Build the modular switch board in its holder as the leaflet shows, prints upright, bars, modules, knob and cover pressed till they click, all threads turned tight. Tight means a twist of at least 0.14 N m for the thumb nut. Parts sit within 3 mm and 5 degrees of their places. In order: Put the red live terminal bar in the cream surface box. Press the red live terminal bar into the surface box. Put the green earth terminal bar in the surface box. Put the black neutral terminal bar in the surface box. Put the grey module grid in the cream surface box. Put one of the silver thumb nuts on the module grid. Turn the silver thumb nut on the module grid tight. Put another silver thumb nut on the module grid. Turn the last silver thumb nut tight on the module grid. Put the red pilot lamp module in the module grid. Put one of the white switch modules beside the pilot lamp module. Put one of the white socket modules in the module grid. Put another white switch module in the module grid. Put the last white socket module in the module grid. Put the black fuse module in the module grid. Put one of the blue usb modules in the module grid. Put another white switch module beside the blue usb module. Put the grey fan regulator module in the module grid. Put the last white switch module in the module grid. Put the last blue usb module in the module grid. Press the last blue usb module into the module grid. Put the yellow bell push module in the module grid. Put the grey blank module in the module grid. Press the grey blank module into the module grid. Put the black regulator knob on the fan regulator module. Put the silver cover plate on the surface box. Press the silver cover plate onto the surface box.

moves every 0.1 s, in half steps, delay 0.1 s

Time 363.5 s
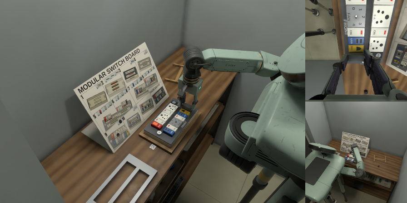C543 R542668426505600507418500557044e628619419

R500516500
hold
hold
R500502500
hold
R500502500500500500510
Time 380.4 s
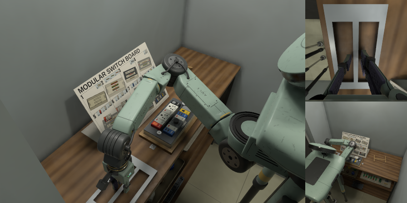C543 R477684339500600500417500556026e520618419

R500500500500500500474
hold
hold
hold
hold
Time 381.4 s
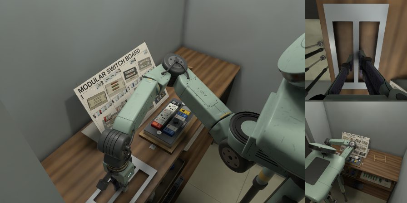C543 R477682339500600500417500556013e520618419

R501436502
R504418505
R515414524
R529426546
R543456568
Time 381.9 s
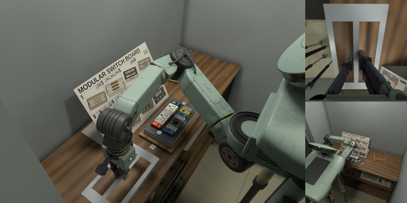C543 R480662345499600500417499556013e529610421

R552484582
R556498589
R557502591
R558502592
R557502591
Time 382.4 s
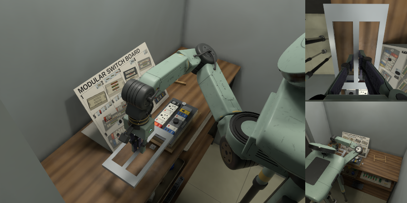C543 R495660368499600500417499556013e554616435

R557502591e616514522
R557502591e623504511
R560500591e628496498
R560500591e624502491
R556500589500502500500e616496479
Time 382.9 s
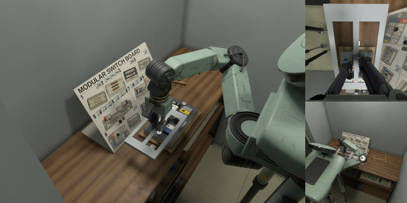C543 R509660390499600500417500556013e581619438

R556500589e607502474
R555500585e595492466
R549504579502500499500e582498469
R534514555
R518524530
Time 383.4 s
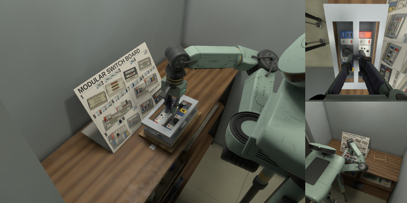C543 R523661412499600499418500557013e609619431

R506518510
hold
hold
hold
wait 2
R500510500
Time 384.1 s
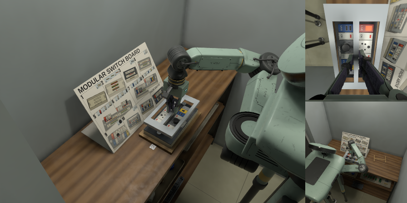C543 R525664415500600500418500557013e612622430

R499520498
R499526498
R500526500
R502520499
R500516500
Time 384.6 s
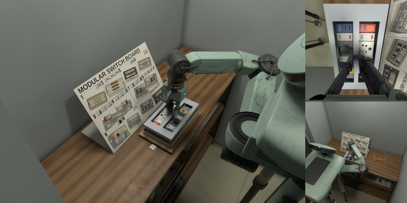C543 R524669415500600500418500557013e612624431

R500508500
hold
hold
R500500500500500500510
R500500500500500500507
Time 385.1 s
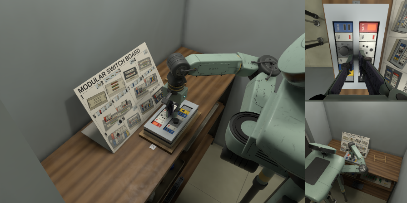C543 R525671415500600500418500557013e612625431

hold
hold
R500498500
R500494500
R500494500500500500540
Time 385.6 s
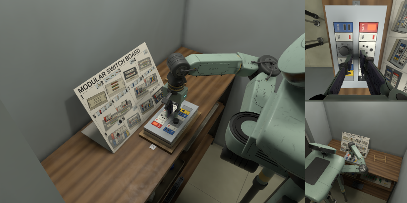C543 R525671415500600500418500557021e612625431

R500496500500500500540
R500500500500500500540
R500500500500500500540
R500500500500500500540
R500500500500500500540
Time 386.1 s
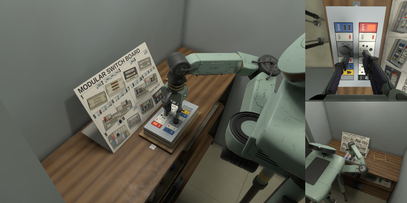C543 R525670414500600500418500557046e612625431

R500500500500500500540
R500500500500500500540
R500500500500500500538
hold
hold
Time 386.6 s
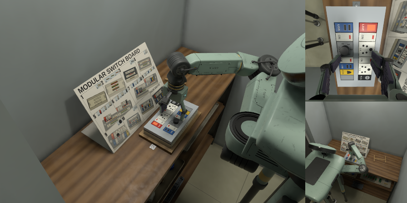C543 R525670414500600500418500557091e612625431

hold
hold
hold
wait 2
R500506500
R500514500
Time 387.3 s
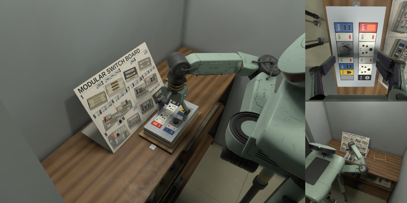C543 R525670415500600500418500557106e612625431

R500516500
R500516500
R500518500
R500520500
R500520500
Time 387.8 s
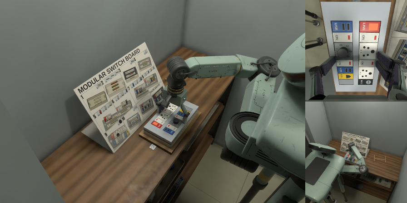C543 R525674414500600500418500557107e612627431

R498526501
R498526501
hold
hold
R498504501
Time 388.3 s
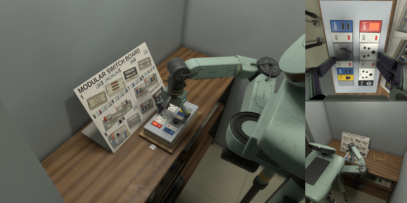C543 R525675414499600500418499557111e613628431

R498488501499500498507
R500474500
R502456499
R504432499
R506414498
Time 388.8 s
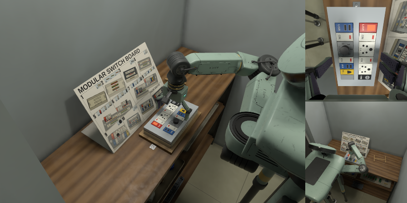C543 R525666414500600500418500557120e612623431

R510402494
R512406490
R511424491
R507450496
R504476499
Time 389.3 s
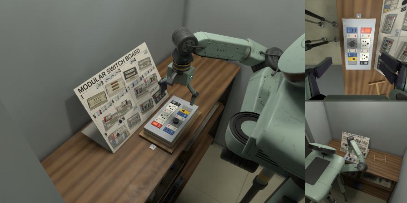C543 R527644413499600500418499557120e611613427

hold
hold
hold
hold
hold
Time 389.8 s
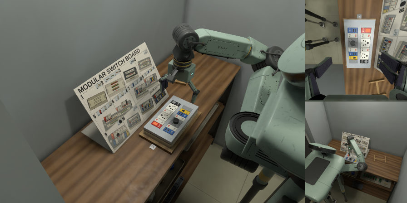C543 R528643412500600500418500557120e611613427

hold
hold
hold
hold
hold
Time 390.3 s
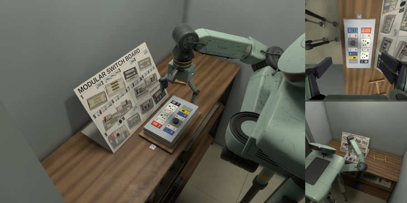C543 R528643413500600500418500557120e611613427

done
